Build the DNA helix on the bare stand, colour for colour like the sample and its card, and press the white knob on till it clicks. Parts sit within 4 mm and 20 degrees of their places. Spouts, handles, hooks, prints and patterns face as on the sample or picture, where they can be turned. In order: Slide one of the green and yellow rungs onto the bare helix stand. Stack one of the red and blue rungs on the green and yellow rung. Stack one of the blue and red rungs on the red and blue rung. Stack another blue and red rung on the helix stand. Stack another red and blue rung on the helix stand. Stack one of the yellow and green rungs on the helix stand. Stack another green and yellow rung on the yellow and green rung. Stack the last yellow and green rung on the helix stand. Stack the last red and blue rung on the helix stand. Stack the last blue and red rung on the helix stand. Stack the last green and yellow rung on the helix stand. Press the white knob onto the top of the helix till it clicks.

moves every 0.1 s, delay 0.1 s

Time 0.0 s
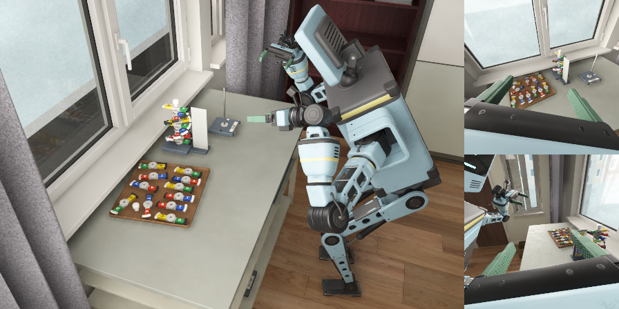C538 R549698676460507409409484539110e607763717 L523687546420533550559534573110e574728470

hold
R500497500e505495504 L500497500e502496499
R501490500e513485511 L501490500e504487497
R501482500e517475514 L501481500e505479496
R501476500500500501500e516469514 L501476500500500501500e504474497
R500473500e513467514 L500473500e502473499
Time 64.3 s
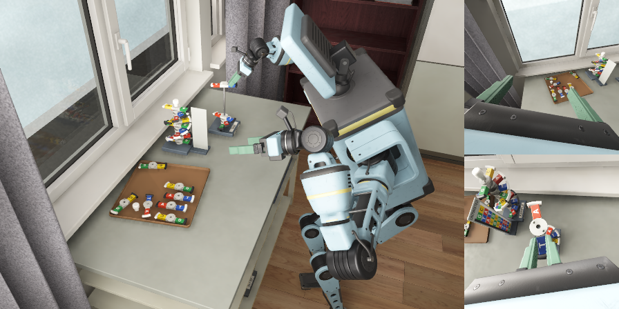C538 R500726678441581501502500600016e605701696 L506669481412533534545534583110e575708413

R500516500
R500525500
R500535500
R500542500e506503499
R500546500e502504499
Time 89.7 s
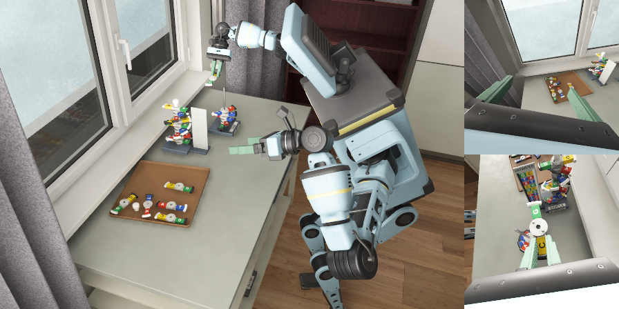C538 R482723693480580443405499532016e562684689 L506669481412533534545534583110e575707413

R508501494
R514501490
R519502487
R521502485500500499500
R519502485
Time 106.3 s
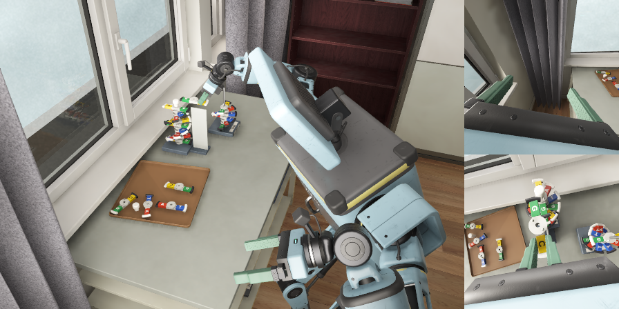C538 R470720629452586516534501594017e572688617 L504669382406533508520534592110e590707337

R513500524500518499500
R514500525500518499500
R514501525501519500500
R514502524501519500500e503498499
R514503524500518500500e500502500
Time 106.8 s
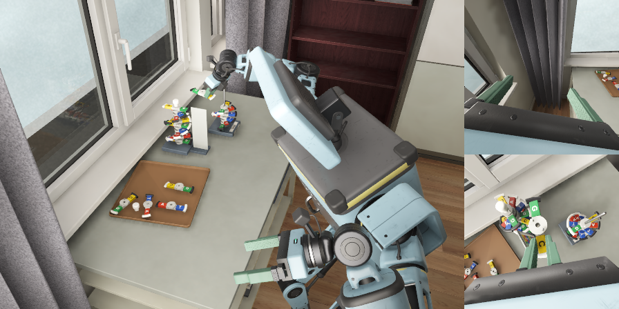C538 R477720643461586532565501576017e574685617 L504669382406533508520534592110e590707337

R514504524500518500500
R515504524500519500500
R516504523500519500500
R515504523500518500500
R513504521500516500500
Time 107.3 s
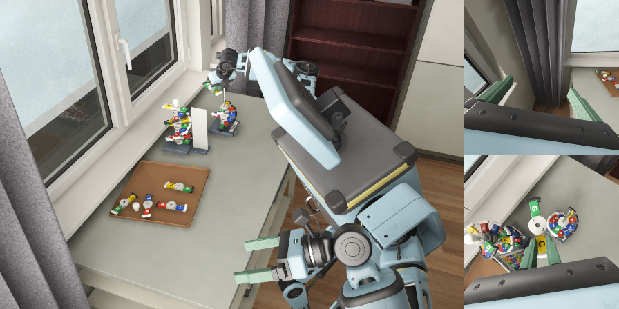C538 R485722657475587543587501549017e574684617 L504669382406533508520534592110e590707337

R511503518500514500500
R509502513501510500500
R506502508501507500500e497502501
R503501504
hold
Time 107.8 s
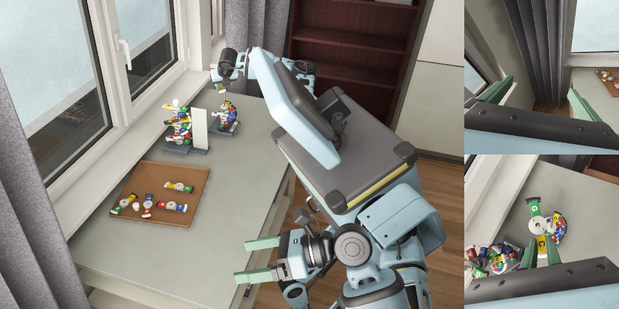C538 R490724664484586548596501530017e572684617 L504669382406533508520534592110e590707337

hold
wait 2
R503500502
R506501506
R510503509
R512504511500499500500
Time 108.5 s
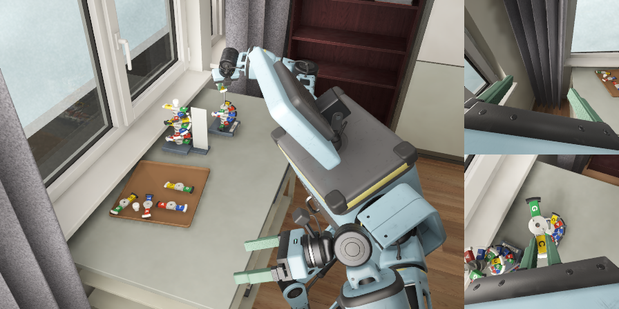C538 R492724666484586548595501530017e573684617 L504669382406533508520534592110e590707337

R511503510
R508502507
R504503503
R501504501
R500506500
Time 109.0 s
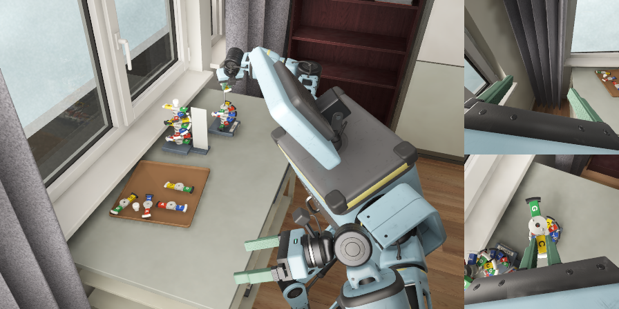C538 R496726670484586548595501531017e576684616 L504669382406533508520534592110e590707337

R500509500
R500516500e501507500
R500524500e502511500
R499530500
R499533500
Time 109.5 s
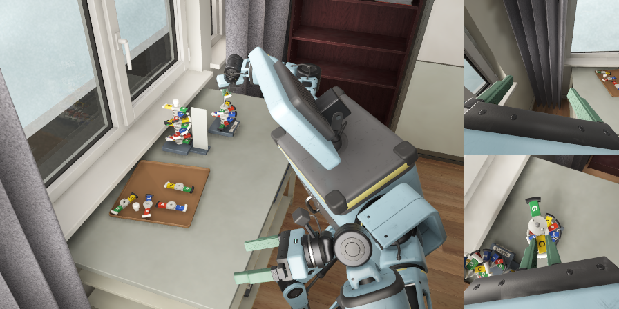C538 R496735670484586548595501531017e577687616 L504669382406533508520534592110e590707337

R500533500
R500531500e500510500
R500522500
R500513499
R500508499
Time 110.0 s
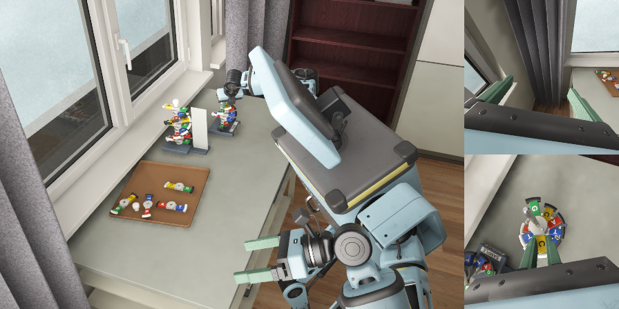C538 R496751670484586548595501530017e576691616 L504669382406533508520534592110e590707337

R500506500
hold
hold
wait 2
R500501500500499500515
hold
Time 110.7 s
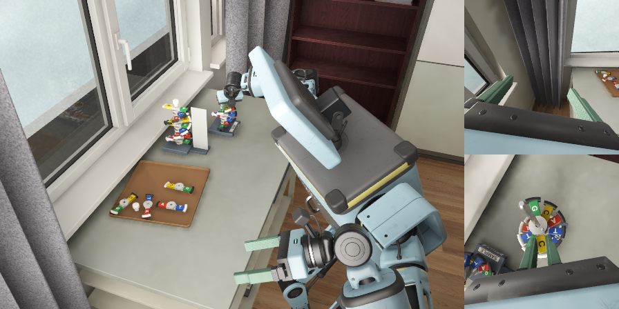C538 R496753670484586548595501530017e575692616 L504669382406533508520534592110e590707337

R500501500500500500500
hold
hold
hold
R501493497
R502486493
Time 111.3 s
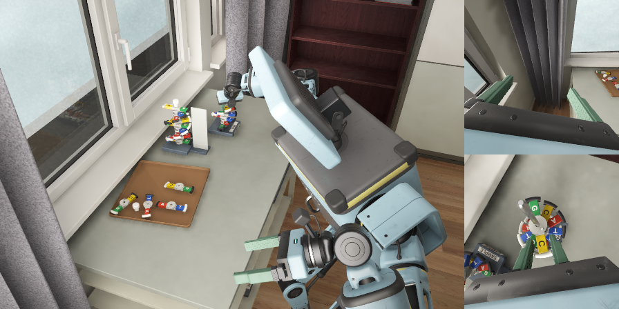C538 R496753670483586548595501531032e576692616 L504669382406533508520534592110e590707337

R503477486498502499500e506494498
R503473478495505499500e505492498
R501481464493507498500e503494499
R497493451492508498500e497497501
R492502445491509498500e491499503
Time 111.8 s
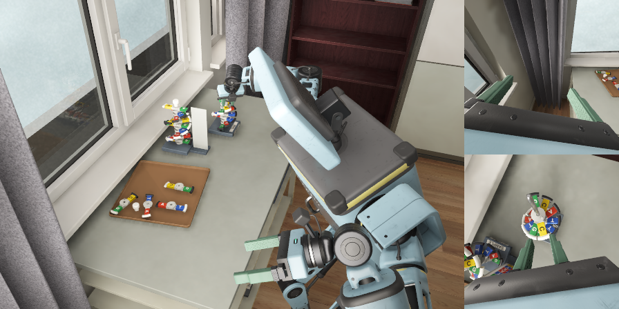C538 R497742659488589543597501525032e578688616 L504669382406533508520534592110e590707337

R488507445491509498500e487501504
R483509447491509499500e480504505
R479510448491509499500e473505506
R474510451491509499500e466505507
R469510454491509500500e460505506
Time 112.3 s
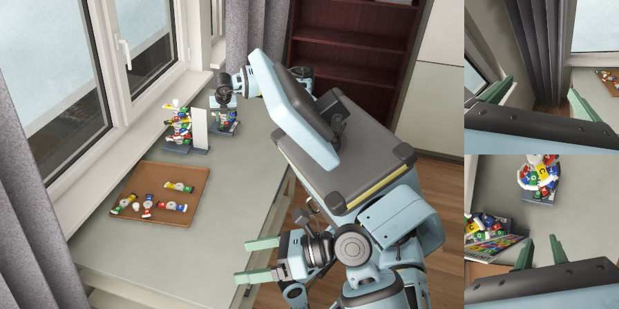C538 R491745630497595530600501508032e569689618 L504669382406533508520534592110e589708337

R465511457491508500500e457504504
R462512460491508500500e456504502
R459511463491508501500e455505499
R457511465491508501500
R458512466492508501500
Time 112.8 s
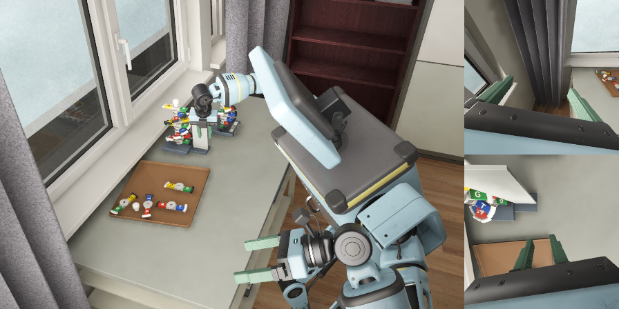C538 R471751606500599513600501492032e546692619 L504669382406533508519534592110e590707337

R457511466492508502500
R457511466492508502500
R457511467492508502500
R457511467492508503500
R456511466492508503500
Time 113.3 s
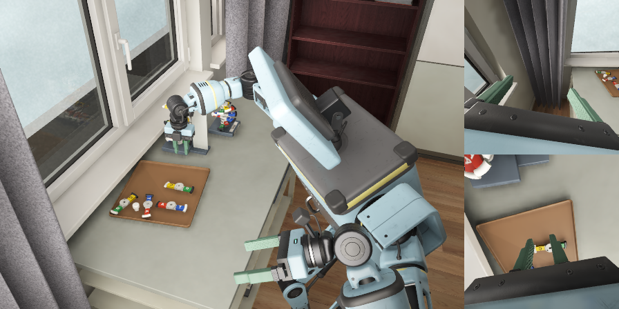C538 R448757586500600498597500476032e521692612 L504669382406533508520534592110e590707337

R456510466492508503500
R456510466493508504500
R456510467493508504500e464502474
R456510467493508504500
R456510467493508505500
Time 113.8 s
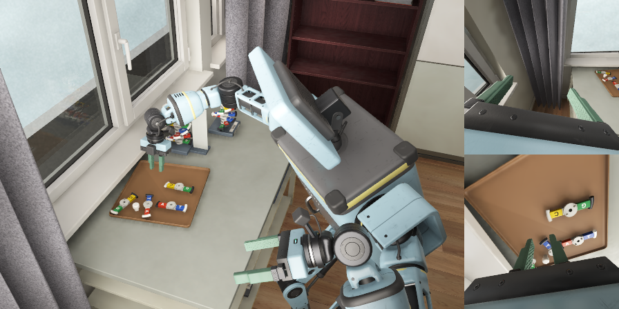C538 R424763567493598483592500461032e500693598 L504669382406533508520534592110e590707337

R458513468492509505500
R463517473493508504500
R471521479495507504500
R481519486496505503500
R490515493497503502500
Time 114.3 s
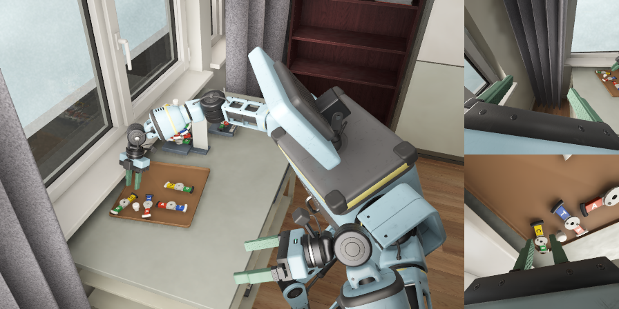C538 R402773549483594472585500447032e484701579 L504669382406533508520534592110e590707337

R495508498
hold
hold
hold
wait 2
R501506500
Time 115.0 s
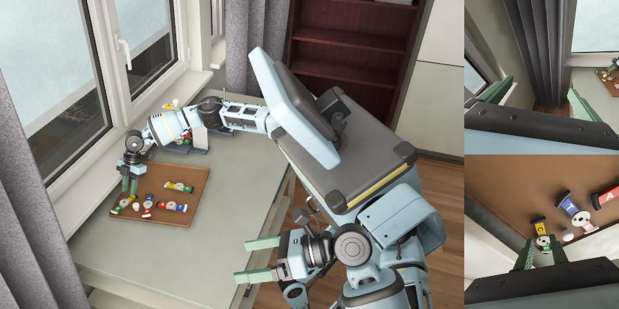C538 R401775548481594470584500445032e484703578 L504669382406533508520534592110e590707337

R501512500
R500516500
R500516500
R500513499
R500508500
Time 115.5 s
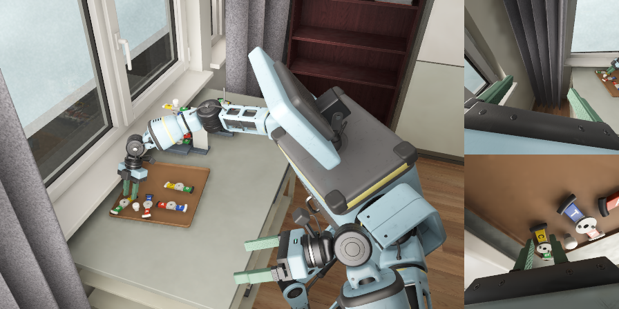C538 R401782548481594470584500446032e483706576 L504669382406533508520534592110e590707337

R500504500
R500502500
hold
hold
R500500500500500500468
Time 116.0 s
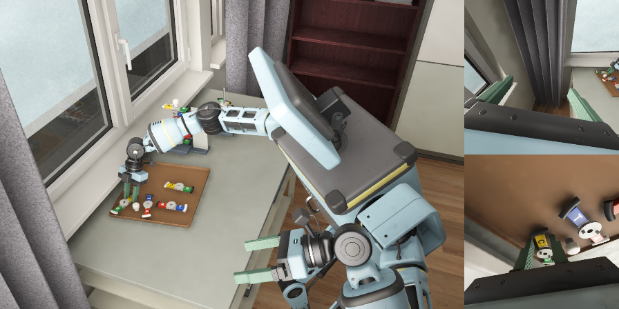C538 R401784548481594470584500445032e483707575 L504669382406533508520534592110e590707337

hold
hold
hold
hold
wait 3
R500493500
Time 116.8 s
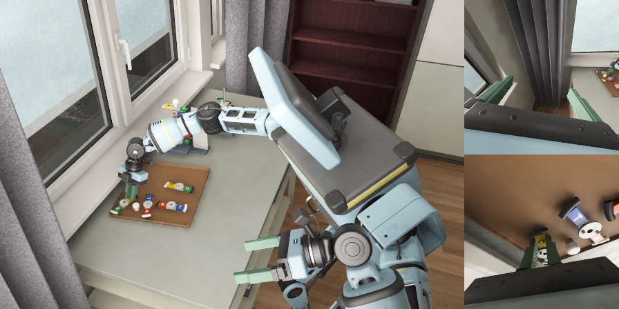C538 R401784548481594470584500445017e483707575 L504669382406533508520534592110e590707337

R501485501
R502474502500498500500
R504465505500494500500
R508457510500490500500
R511454514500487500500
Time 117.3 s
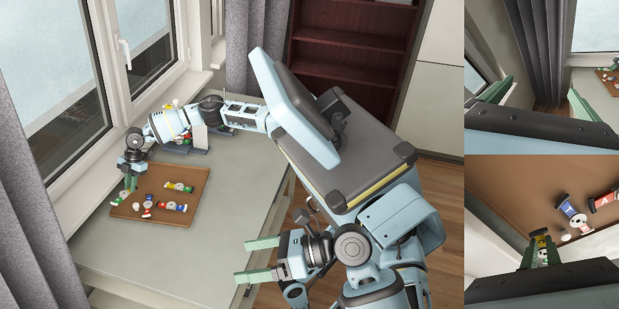C538 R402771550482594470587500451017e485702580 L504669382406533508520534592110e590707337

R516455520500486500500
R520459525500486500500e515483521
R523463530500486500500e517484521
R525468533500486500500
R526471536500486499500
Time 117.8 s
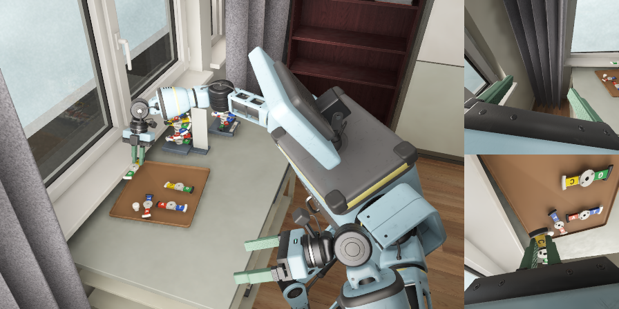C538 R412748564490594466597501475017e493692591 L504669382406533508520534592110e590707337

R527474537500487499500
R527474537500487500500
R528474537500487500500
R528474537500487500500
R528475537500487499500
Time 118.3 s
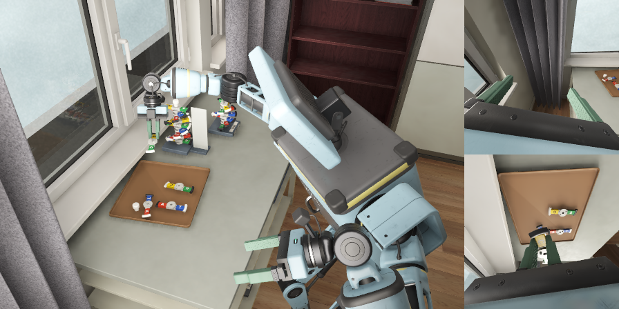C538 R427733585499594465600502501017e503689601 L504669382406533508520534592110e590707337

R528475538500487499500
R527476537500487500500
R525480534500488500500
R521485530500490499500
R515491523500493499500
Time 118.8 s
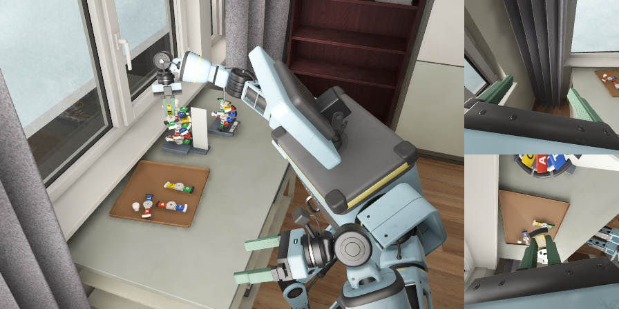C538 R441721605507594466597502525017e510687606 L504669382406533508520534592110e590707337

R510494514501495500500
R505497507
hold
hold
hold
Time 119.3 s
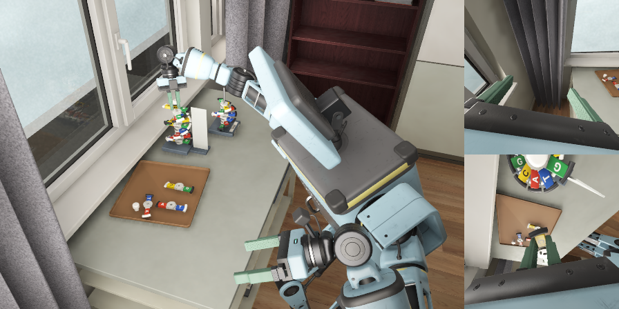C538 R445719611509594467595501530017e511686607 L504669382406533508520534592110e590707337

hold
B498497498
B495493496
B492488493
B489483489
B486479486
